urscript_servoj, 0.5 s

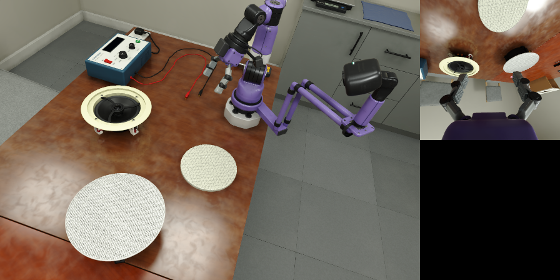R joints -46 -24 112 47 63 -171, 236 92 278, 47 2 -88, 16 98 10, 82. Camera 605 637 757, -41 -55 -73, -87 47 13
servoj([-0.8064, -0.4276, 1.9580, 0.8267, 1.1067, -2.9804])
rq_move(0)

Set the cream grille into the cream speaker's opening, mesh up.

servoj([-0.7203, -0.3888, 2.0087, 0.7046, 1.0557, -2.8009])
rq_move(12)
